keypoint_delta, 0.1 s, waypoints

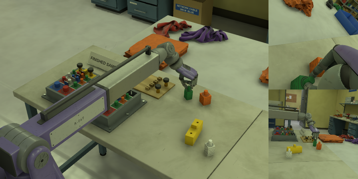R 226 1044 1490, 0 100 0, 99 0 -11, 0, tips 16 38 121, 16 62 122, 6 34 83, -8 30 75, -17 31 66. Base. Camera 1115, -2 58 82, 100 3 0

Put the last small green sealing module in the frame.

R500490500496500501504500499t501508497i501493498m500498495r500499495l501499495 B500500500
